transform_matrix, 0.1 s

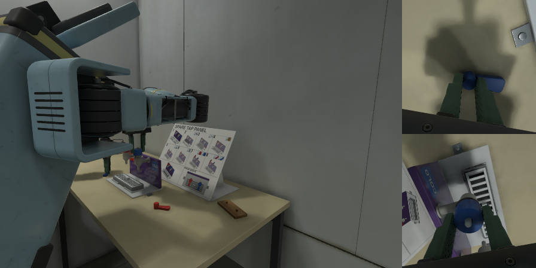R 475 -27 177, 1 0 -100, -88 48 -1, 36. L 576 250 24, -1 -1 -100, -88 -47 1, 18. Base. Camera -263 -608 376, 92 36 -14, 37 -93 1
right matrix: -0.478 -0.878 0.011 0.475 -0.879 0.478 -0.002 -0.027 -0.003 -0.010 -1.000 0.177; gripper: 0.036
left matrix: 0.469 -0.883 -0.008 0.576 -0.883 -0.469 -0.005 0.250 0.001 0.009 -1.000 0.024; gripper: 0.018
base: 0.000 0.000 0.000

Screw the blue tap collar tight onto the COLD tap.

right matrix: -0.581 -0.814 0.004 0.475 -0.814 0.581 0.003 -0.027 -0.005 -0.002 -1.000 0.173; gripper: 0.023
left matrix: 0.470 -0.883 -0.007 0.576 -0.883 -0.470 -0.005 0.250 0.001 0.009 -1.000 0.024; gripper: 0.000
